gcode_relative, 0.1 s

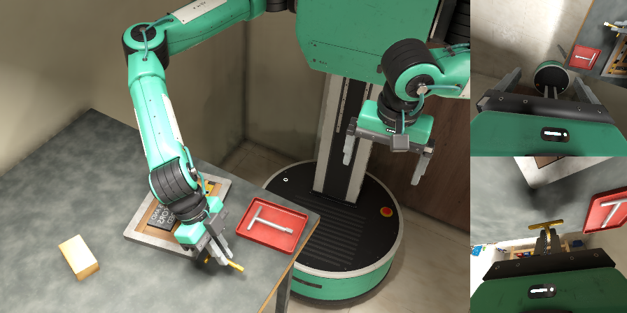R 731 -95 60, 4 51 -86, -100 9 1, 8. L 587 152 298, 0 0 -100, 0 -100 0, 110. Camera 1234 162 929, -64 -29 -71, -41 91 -1

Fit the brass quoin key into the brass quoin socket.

T1 G91 G1 X-12.2 Y-7.5 Z9.4 A-5.7 B0.3 C1.4 S0.5
